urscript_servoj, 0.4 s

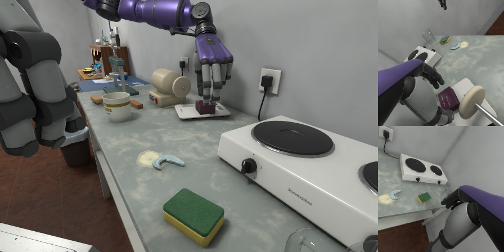R joints 46 25 -56 123 21 -105 63, 653 -110 230, 0 0 -100, 100 0 0, 168, tips 26 -19 216, 37 182 218, 7 183 219, -22 184 213, -49 181 180. L joints 52 51 -55 67 100 -64 -65, 816 533 90, 1 0 -100, -43 90 0, 97, tips 27 -20 217, 41 -143 219, 11 -143 219, -17 -71 108, -38 -70 99. Torso joints 632. Camera 927 -271 306, -20 89 -40, 98 22 0
servoj([0.7970, 0.4343, -0.9858, 2.1474, 0.3618, -1.8333, 1.1072]) # right
rq_move(0) # right
set_thumb([0.026, -0.019, 0.216]) # right
set_index([0.037, 0.182, 0.218]) # right
set_middle([0.007, 0.183, 0.219]) # right
set_ring([-0.022, 0.184, 0.213]) # right
set_little([-0.049, 0.181, 0.180]) # right
servoj([0.9083, 0.8922, -0.9528, 1.1705, 1.7523, -1.1183, -1.1296]) # left
rq_move(108) # left
set_thumb([0.027, -0.020, 0.217]) # left
set_index([0.041, -0.143, 0.219]) # left
set_middle([0.011, -0.143, 0.219]) # left
set_ring([-0.017, -0.071, 0.108]) # left
set_little([-0.038, -0.070, 0.099]) # left
set_torso([0.632])

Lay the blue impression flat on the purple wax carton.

servoj([0.7966, 0.4349, -0.9859, 2.1482, 0.3609, -1.8327, 1.1076]) # right
servoj([0.9252, 0.9007, -0.9451, 1.1864, 1.7518, -1.1465, -1.1070]) # left
rq_move(107) # left
set_index([0.041, -0.144, 0.219]) # left
set_middle([0.011, -0.144, 0.219]) # left
set_ring([-0.017, -0.070, 0.115]) # left
set_little([-0.038, -0.069, 0.104]) # left
